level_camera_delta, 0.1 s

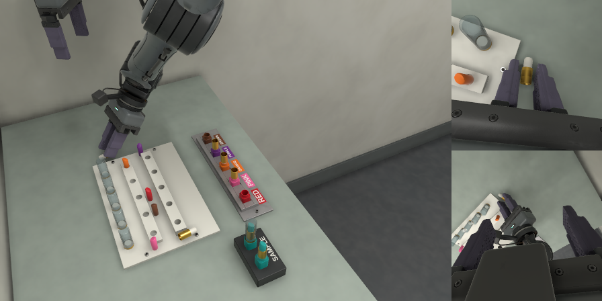R -340 404 781, 0 100 0, 11 0 99, 94. L -295 643 694, -50 80 -34, -56 0 83, 23. Base. Camera 668, -1 69 73, 100 1 0

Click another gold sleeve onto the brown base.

R500500500 L500505501500500500500
